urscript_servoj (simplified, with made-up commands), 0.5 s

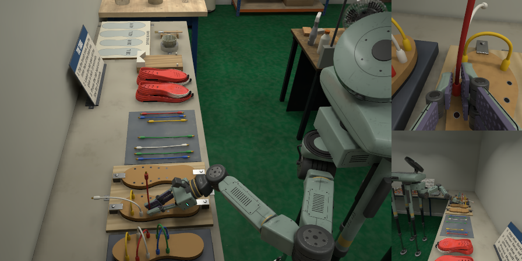R joints -71 99 94 136 -26 -69 88, 783 51 64, 90 11 -42, 13 -99 2, 10. Torso joints 608. Base. Camera 736 752 1027, -9 -74 -66, -99 10 3
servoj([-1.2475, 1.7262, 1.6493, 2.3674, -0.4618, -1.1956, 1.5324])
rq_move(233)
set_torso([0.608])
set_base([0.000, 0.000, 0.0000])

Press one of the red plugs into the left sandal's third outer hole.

servoj([-1.2480, 1.7273, 1.6493, 2.3684, -0.4585, -1.1988, 1.5325])
rq_move(255)
